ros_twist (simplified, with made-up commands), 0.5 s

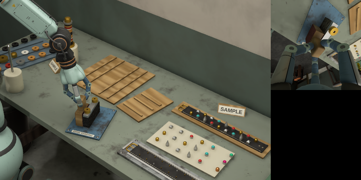R 195 -250 111, 7 -25 -97, 32 -91 26, 26, tips 0 -14 145, 23 9 146, -22 9 146. Base. Camera -756 -1235 1133, 65 49 -58, 62 -78 2

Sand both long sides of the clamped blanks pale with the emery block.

twist: {linear: {x: -0.027, y: -0.011, z: 0.000}, angular: {x: 0.00, y: 0.00, z: 0.00}}
gripper: {position: 0.011}
thumb: {thumb_x: 0.000, thumb_y: 0.000, thumb_z: 0.000}
index: {index_x: 0.000, index_y: 0.000, index_z: 0.000}
middle: {middle_x: 0.000, middle_y: 0.000, middle_z: 0.000}
cmd_vel: {linear: {x: 0.000, y: 0.000}, angular: {z: 0.000}}
